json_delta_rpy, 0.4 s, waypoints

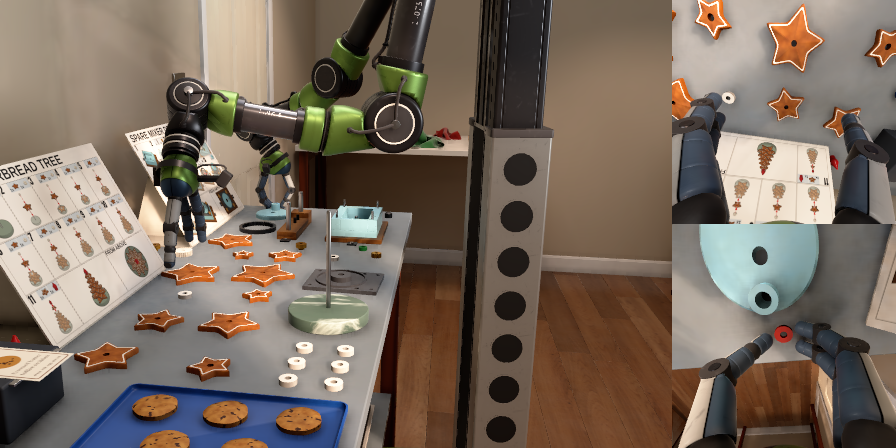R 422 -520 872, 0 0 -100, 99 -14 0, 24, tips 0 -21 146, 12 20 147, -12 20 147. L 484 330 987, 0 0 -100, 5 100 0, 126, tips 0 75 145, 12 -74 147, -12 -74 147. Base. Camera 211 1406 1302, 2 -97 -25, -100 -2 1

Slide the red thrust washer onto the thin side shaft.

{"right": {"position": {"x": -0.3, "y": 0.2, "z": -2.7}, "grip": 0.14, "thumb": {"thumb_x": 0.0, "thumb_y": 5.0, "thumb_z": 0.0}, "index": {"index_x": 0.0, "index_y": -6.0, "index_z": 0.0}, "middle": {"middle_x": 0.0, "middle_y": -4.0, "middle_z": 0.0}}, "left": {"position": {"x": 0.0, "y": 0.1, "z": -0.1}, "middle": {"middle_x": 0.0, "middle_y": -0.1, "middle_z": 0.0}}, "base": {"forward": 0.2, "left": -0.1, "turn_left": 0.0}}
